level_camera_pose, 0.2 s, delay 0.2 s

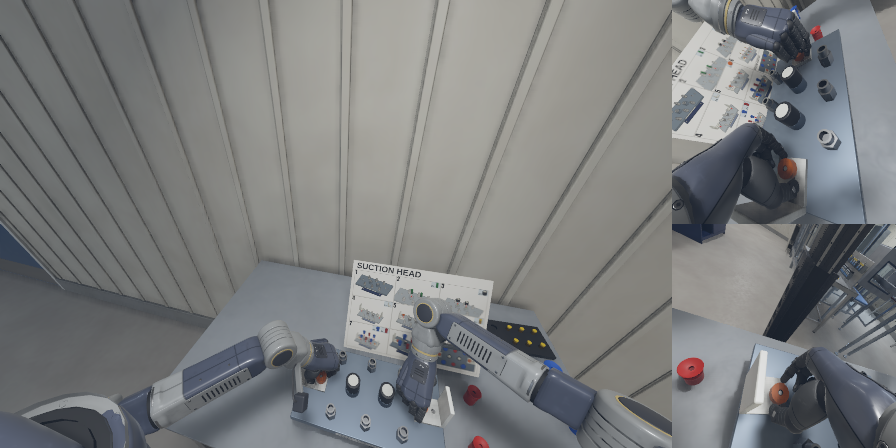R 210 670 225, 14 99 -4, -55 5 -84, 21, tips 15 22 124, 16 72 126, 6 43 73, -10 40 63, -21 39 58. L -40 672 288, -14 99 3, -93 -12 -36, 20, tips 16 -23 124, 16 -71 125, 6 -44 73, -10 -40 65, -22 -40 57. Base. Camera 767, 0 54 84, 100 0 0
R552668306514599496445505416021t500500500i500500500m500500500r500500500l500500500 L490668322486599503407488464020t500500500i500500500m500500500r500500500l500500500 B500500500

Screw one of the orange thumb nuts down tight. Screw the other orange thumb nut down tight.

R553667306514599496449504414021r500500503l500500501 L490668322485599503425491435020l500500501
